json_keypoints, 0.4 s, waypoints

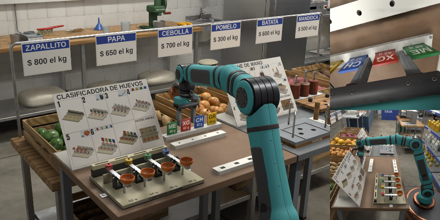R 837 -57 61, 0 0 -100, -14 99 0, 64. Camera -842 872 767, 85 -42 -32, -44 -90 0
{"arm": {"points": [836.5, -57.4, 180.8, 842.3, -98.7, 60.7, 830.8, -15.3, 60.9]}}

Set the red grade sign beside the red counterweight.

{"arm": {"points": [836.9, -56.7, 180.4, 840.8, -84.5, 60.4, 833.1, -28.3, 60.5]}}
